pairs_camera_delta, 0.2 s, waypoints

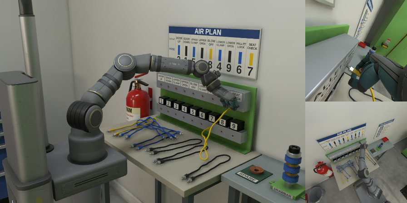R 330 36 1239, 32 82 48, 59 23 -78, 2, tips 16 28 90, 15 47 91, 5 37 52. Base. Camera 1426, 0 -96 -28

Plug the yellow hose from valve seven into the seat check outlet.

position x=+2 y=-1 z=+2 rotation rx=-0.1 ry=-0.2 rz=-0.1 grip=-2 thumb thumb_x=+1 thumb_y=+11 thumb_z=-5 index index_x=+3 index_y=-11 index_z=-8 middle middle_x=+0 middle_y=+1 middle_z=+0 | base forward=+0 left=+0 turn_left=+0.0
